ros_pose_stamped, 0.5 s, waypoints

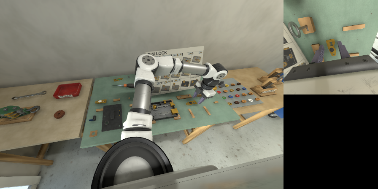R 564 -451 40, 0 -1 -100, -100 -9 0, 45. Base. Head -10 50. Camera 246 -13 550, 63 -11 -76, -17 -99 0
pose: {position: {x: 0.5639, y: -0.4506, z: 0.0396}, orientation: {x: 0.738, y: -0.675, z: 0.002, w: 0.004}}
gripper: {position: 0.0448}
base: {forward: 0.0000, left: 0.0000, turn_left: 0.000}
head: {pan: -0.173, tilt: 0.871}

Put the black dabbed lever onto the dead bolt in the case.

pose: {position: {x: 0.5649, y: -0.4507, z: 0.0140}, orientation: {x: 0.741, y: -0.672, z: 0.002, w: 0.004}}
base: {forward: -0.0001, left: -0.0001, turn_left: 0.000}
head: {pan: -0.174, tilt: 0.871}
